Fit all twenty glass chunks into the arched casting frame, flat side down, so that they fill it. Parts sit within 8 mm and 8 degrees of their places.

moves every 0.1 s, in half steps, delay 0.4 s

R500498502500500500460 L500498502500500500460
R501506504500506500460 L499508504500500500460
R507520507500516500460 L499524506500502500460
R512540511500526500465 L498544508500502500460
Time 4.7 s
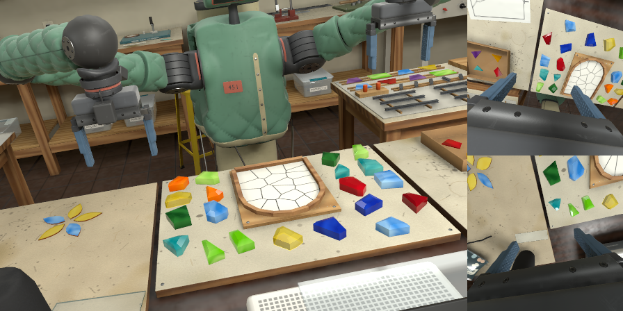C526 R442583427500600500599500513110e356545519 L588568476500600500401500487110e667533573

R516560513500534500500 L498564510
R517574516500536500500e505522487 L498580510500502500500e510530492
R521584518500536500500e505524487 L498590512e510532492
R523582519498536500500e507526483 L497590514500502500500e510536490
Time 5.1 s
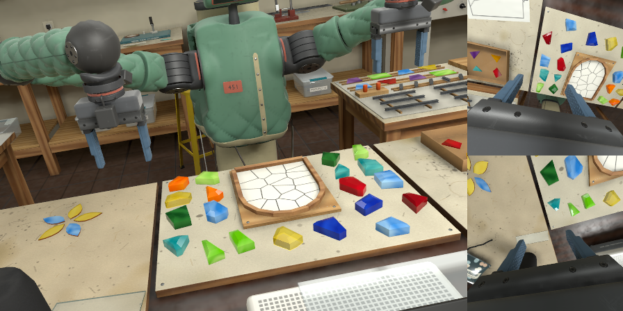C526 R443586428500600500600500505071e356546519 L587572477500600500401500488074e668534573

R523586519500536500500e508530481 L497596514500502500500e511540488
R523586519500536500500e510530480 L498594512e507538485
R521586518500536500500e510530480 L498592512500502500500e507538485
R519578518500534498500e512528480 L497592514500504500500e505538485
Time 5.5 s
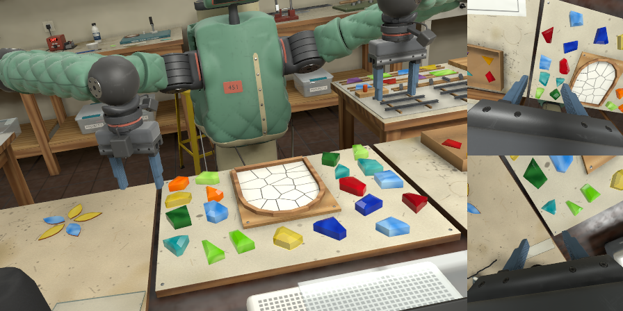C526 R447604431500600500598500478067e355550518 L587590479500600500401500489066e671540574

R517568516500532498500 L497592514e503538482
R514552513498528500500 L496584511e502534482
R510536510500522500500 L496576509498502500500e500530482
R505520507500530500500 L496560509e499526484
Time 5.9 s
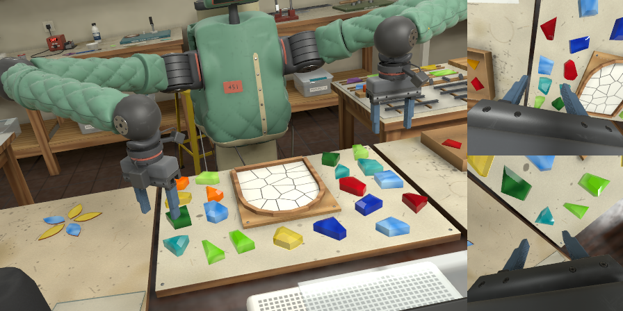C526 R452623434500600500588501452067e355555516 L587612481500600501400500491066e674548573

R502504502500548500500 L498538508500502500500e499518485
R500496502500564500500 L499524504e497514485
R500496502500570500500 L500516502e496510487
R498502502500556500500 L500510502
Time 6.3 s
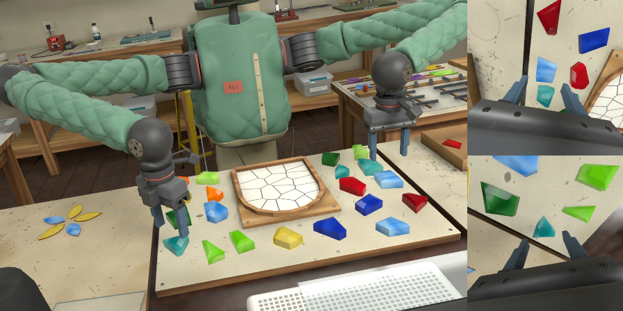C526 R454634436500600500576500435067e356559514 L586630483500600500400500493066e675555571

R498508502500534500500
R500508502498516500500
hold
R500498502500500500500
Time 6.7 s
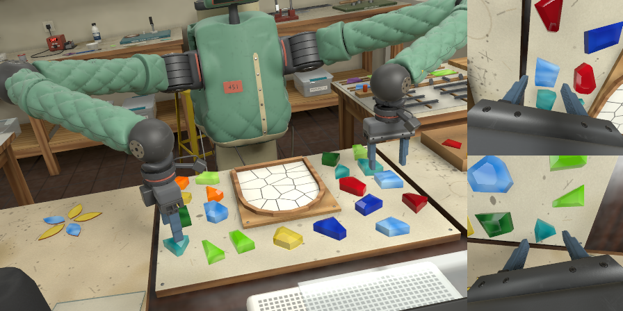C526 R454634436500600500540501408067e356557514 L586636484500600500400500493066e675558570

hold
hold
hold
hold
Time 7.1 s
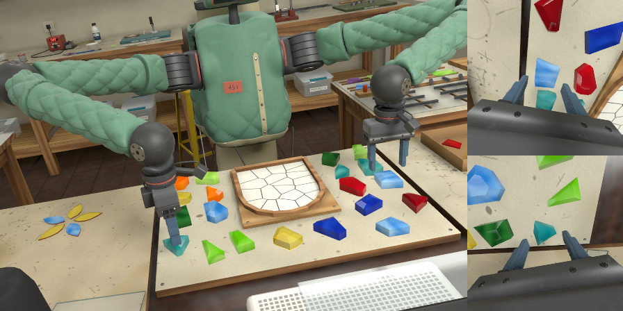C526 R454636436500600500529500404067e356558514 L586636484500600500400500493066e675558570

R497494504 L499494504
hold
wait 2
L498508500
L498518500500500502500
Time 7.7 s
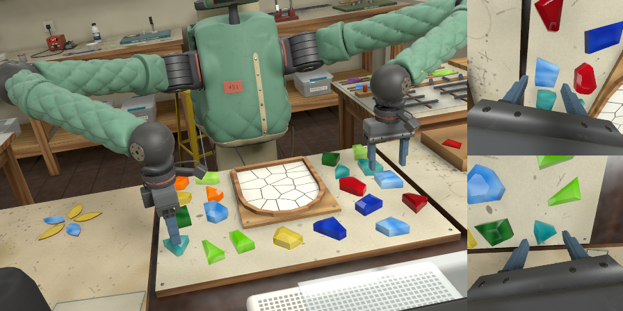C526 R454636436500600500529500404067e356558514 L586636484500600500400500493066e675558570

L498524502
L500524502
L500520502
L500514502
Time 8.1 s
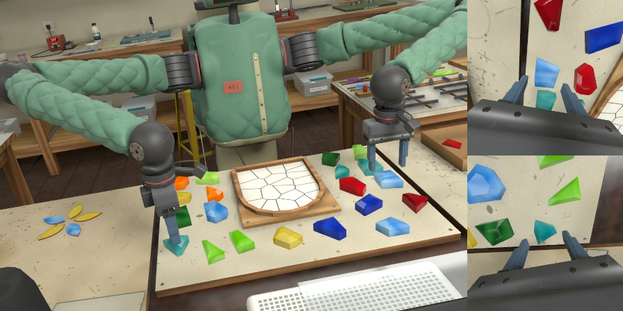C526 R454636436500600500529500404067e356558514 L586637484500600500400500493066e675558570

L498508502
L498504502500500500460
L500502502500500500460
L500500502500500500460
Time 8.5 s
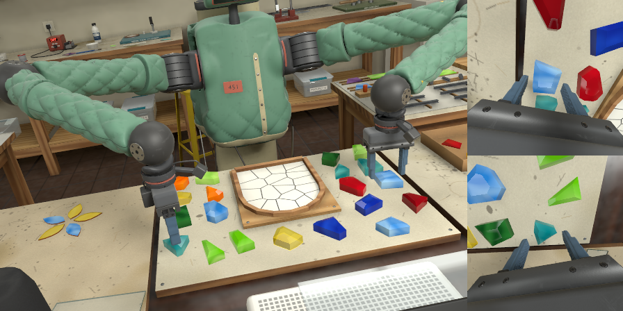C526 R454636436500600500529500404067e356558514 L586642484499600500400499493066e676561569

L500498502500500500460
L500498502500500500490
L500498502500500500490
L500498502500500500490
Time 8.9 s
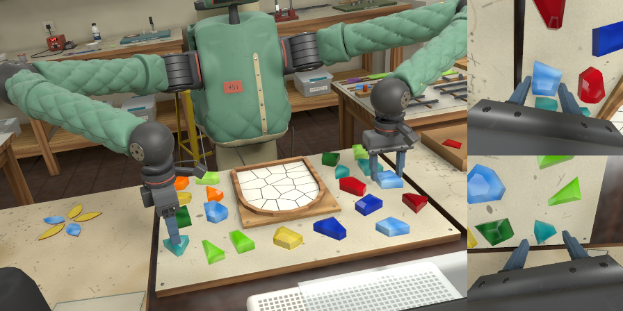C526 R454636436500600500529500404067e356558514 L586644484499600500400499493049e676562569

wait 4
L500476502e493488493
L496454501498502500500e493476496
L482442500498510500500e485478485
L461448502500520498500e478482469
L434454501500530498500e465478450
L413464499500536500500e454476436
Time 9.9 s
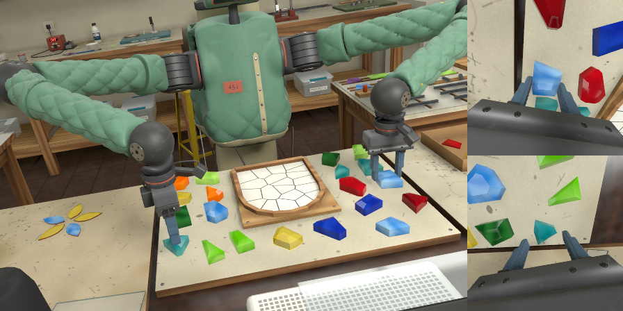C526 R454636436500600500529500404067e356558514 L586643484499600500400499493049e676561569

L396472498500538500500e445476426
L390480499500536500500e435480418
L388488500500536500500e433486417
L390492501500538502500e430488421
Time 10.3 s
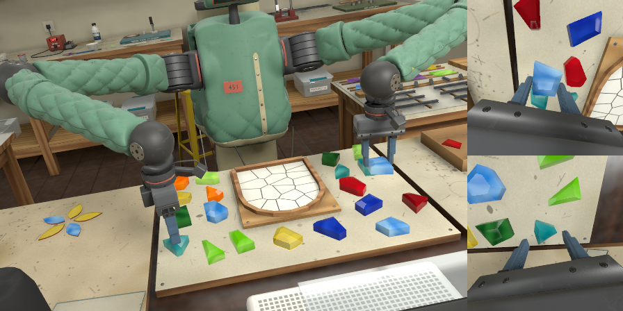C526 R454635437500600500529500404067e356558514 L578632483500600500400500507049e672555565

L392494501500538502500
L392494499500536502500
L392498499500536500500e419504423
R502496502 L390500499500536500500e413500426
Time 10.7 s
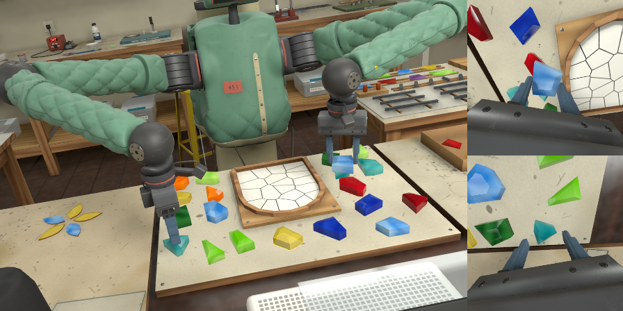C526 R454636436500600500529500404067e356558514 L555628483501600500406501534049e659550550

L392500499498536502500e414504432
L396502500498536502500e415510436
L404504501500536502500e418514441
L418504502500532500500e427520449
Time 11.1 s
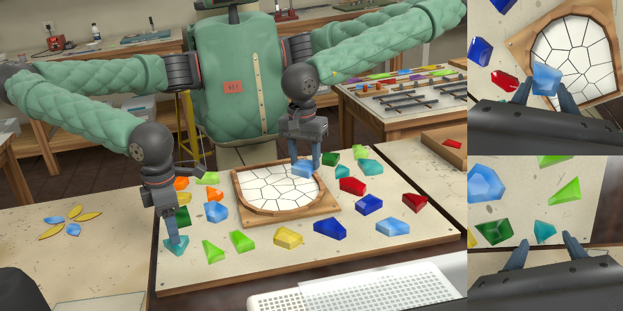C526 R454636436500600500529500404067e356558514 L531628482500600500419500559049e643548535

L441504501500526502500e446516465
L461506502500524502500e462518474
L484500501500538500500e483524482
L498498502500560500500e493530486
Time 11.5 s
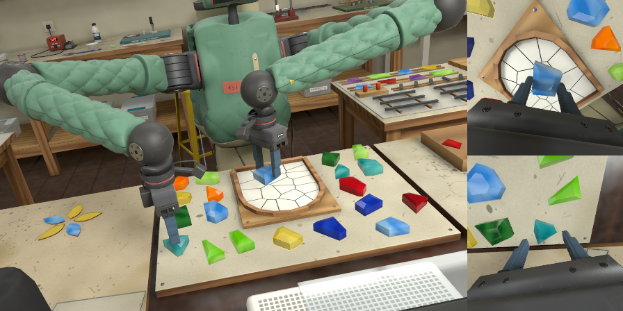C526 R454636436500600500529500404067e356557514 L508629482500600500438500578049e625547522

L502496500500580502500
L502496502500590502500e500534490
L504498503498592500500
L502496502498594500500e500528492
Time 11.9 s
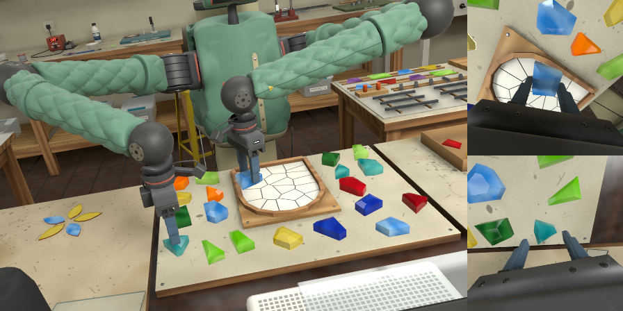C526 R454635436500600500529500404067e356557514 L499631482500600500458500591049e617549517

L502498502500594500500
L502496502500596500500e498528491
L502496502500598500500
L502496502500596500500e496528491
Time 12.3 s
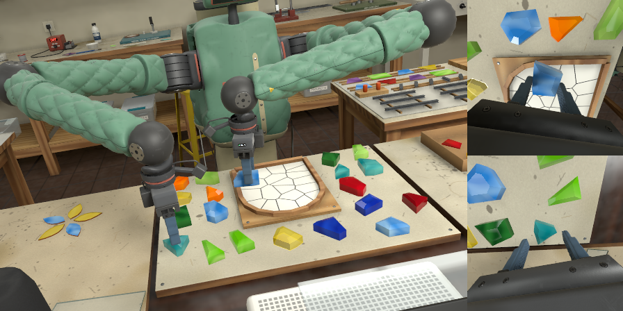C526 R454636436500600500529500404067e356557514 L499631481500600500521500598049e619555516

L502498502500586500500
L502496502500576502500e495524493
L501504504500554500500
L502508502500526500500
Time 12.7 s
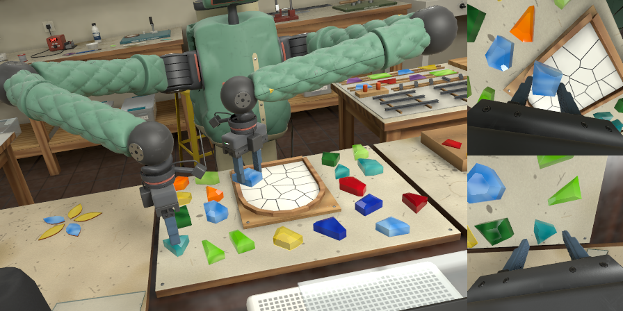C526 R454636436500600500529500404067e356557514 L499631481500600500580500560049e619559515

L502506502500510500500
hold
hold
hold
